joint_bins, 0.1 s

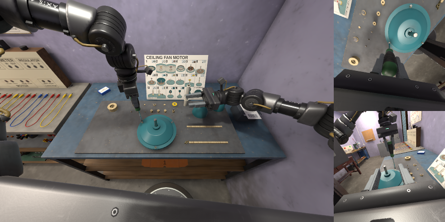R joints 79 43 -99 98 0 45 -108, 509 -62 217, -19 98 -6, 98 19 0, 50. L joints 126 25 -119 115 -65 24 -70, 475 188 219, 0 0 -100, -92 -38 0, 29. Torso joints 695. Base. Head 6 50. Camera 127 7 586, 64 6 -77, 10 -100 0

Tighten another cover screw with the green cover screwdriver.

128 128 128 128 128 128 128 117 128 128 129 129 128 127 173 0 128 128 128 128 128 128
